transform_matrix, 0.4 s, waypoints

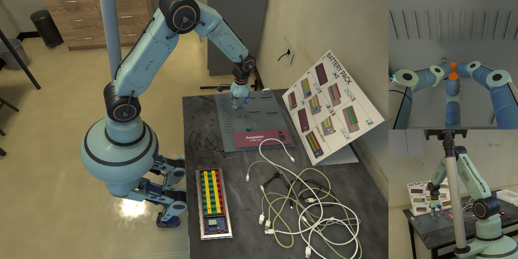R 432 136 69, 0 0 -100, 50 87 0, 8, tips 0 -12 146, 10 6 146, -11 6 146. Base. Camera 213 -659 880, 1 64 -77, 100 -6 -5
matrix: -0.865 0.502 -0.001 0.432 0.502 0.865 0.000 0.136 0.001 -0.001 -1.000 0.069; gripper: 0.008; thumb: 0.000 -0.012 0.146; index: 0.010 0.006 0.146; middle: -0.011 0.006 0.146
base: 0.000 0.000 0.000

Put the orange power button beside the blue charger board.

matrix: -0.865 0.501 -0.003 0.409 0.501 0.865 -0.001 0.054 0.002 -0.002 -1.000 0.103; gripper: 0.000; thumb: 0.000 -0.006 0.144; index: 0.002 0.001 0.142; middle: -0.003 0.002 0.142
